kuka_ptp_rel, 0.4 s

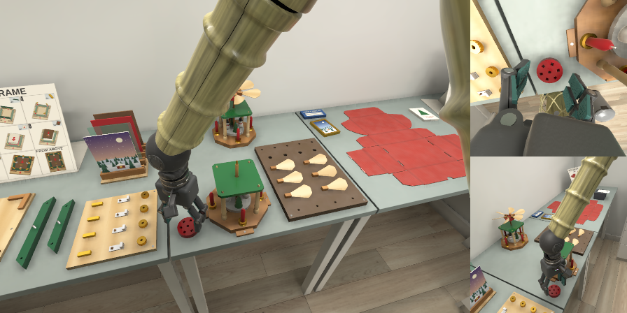R joints 146 -13 50 119 -33 -34 84, 456 205 56, 0 1 -100, -13 -99 -1, 75. Torso joints 538. Camera 133 14 574, 74 13 -66, 17 -99 0

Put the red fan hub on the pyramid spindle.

PTP_REL {A1 -1.70, A2 -0.26, A3 -0.07, A4 -0.25, A5 -2.53, A6 -0.01, A7 2.23}
